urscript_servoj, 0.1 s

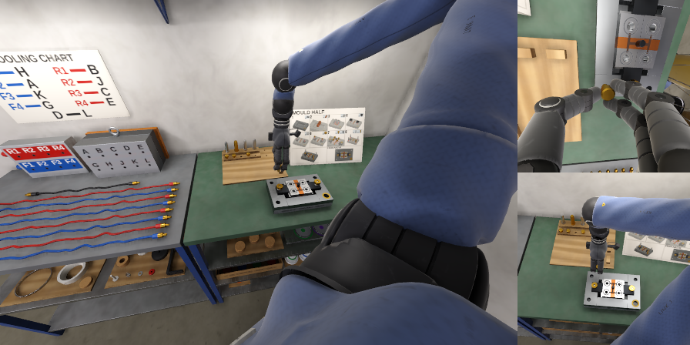R joints -9 124 -5 125 -58 25 -14, 496 -548 135, -8 9 -99, -82 55 12, 6, tips 0 -14 175, 15 19 178, -15 10 176. Torso joints 664. Base. Head -44 40. Camera 115 -67 609, 55 -52 -65, -69 -72 0
servoj([-0.1530, 2.1671, -0.0898, 2.1859, -1.0138, 0.4450, -0.2476])
rq_move(245)
set_thumb([0.000, -0.014, 0.175])
set_index([0.015, 0.019, 0.178])
set_middle([-0.015, 0.010, 0.176])
set_torso([0.664])
set_base([0.000, 0.000, 0.0000])
set_head([-0.7610, 0.6993])

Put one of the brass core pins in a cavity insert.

servoj([-0.0385, 2.1596, -0.1891, 2.2752, -1.0439, 0.4345, -0.2405])
rq_move(255)
set_thumb([0.000, 0.009, 0.163])
set_index([0.015, -0.009, 0.165])
set_middle([-0.015, -0.003, 0.171])
set_base([0.000, 0.000, 0.0001])
set_head([-0.7597, 0.6994])
